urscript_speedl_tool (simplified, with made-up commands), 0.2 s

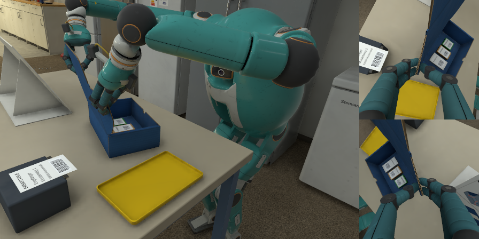R -324 255 841, 13 85 -51, -99 16 2, 0, tips 0 -8 145, 12 6 146, -12 9 147. L -162 256 567, -38 85 36, 48 -15 87, 0, tips 0 8 145, 12 -6 146, -12 -8 148. Base. Camera 443, 3 45 89, 100 -7 0

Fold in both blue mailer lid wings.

right: speedl(in_tool([0.000, -0.051, -0.004, -0.34, -0.02, 0.57]), a=5)
right: rq_move(254)
right: set_thumb([0.000, 0.000, 0.000])
right: set_index([0.000, 0.000, 0.000])
right: set_middle([0.000, 0.000, 0.000])
left: speedl(in_tool([0.000, 0.050, -0.007, 0.35, -0.03, -0.61]), a=5)
left: rq_move(255)
left: set_thumb([0.000, 0.000, 0.000])
left: set_index([0.000, 0.000, 0.000])
left: set_middle([0.000, 0.000, 0.000])
set_base([0.000, 0.000, 0.00])
